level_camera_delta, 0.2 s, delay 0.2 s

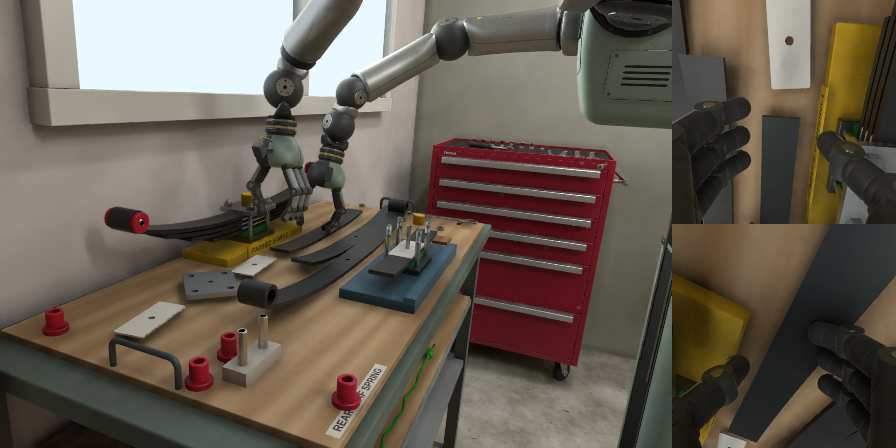R -35 299 1120, -19 96 -21, 98 21 6, 51, tips 0 -35 145, 23 26 146, 0 33 146, -23 33 147. L -108 230 946, -3 99 -12, -91 2 41, 50, tips 0 34 145, 23 -33 147, 0 -33 146, -23 -33 146. Base. Camera 343, 1 26 97, 100 -5 0

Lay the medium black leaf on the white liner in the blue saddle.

R503485498499500499501t500500500i500531502m500501500r500500500 L500500500500500500501t500500500i500500500m500500500r500500500 B500500500
